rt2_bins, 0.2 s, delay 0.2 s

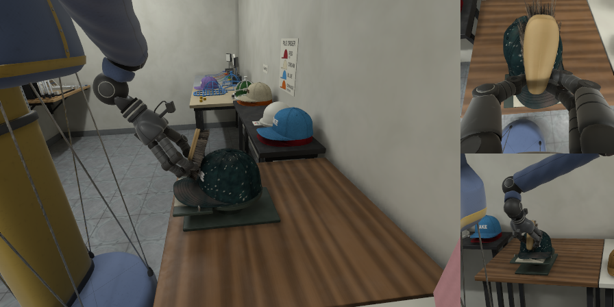R 563 -129 167, 62 6 -78, 4 -100 -4, 31, tips 0 -27 176, 15 26 177, -15 27 177. Base. Camera 723 -715 469, -7 90 -42, 100 7 -3

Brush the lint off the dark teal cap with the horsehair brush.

0 130 126 129 125 126 121 227 128 128 128 128 128 128 128 128 128 128 128 128
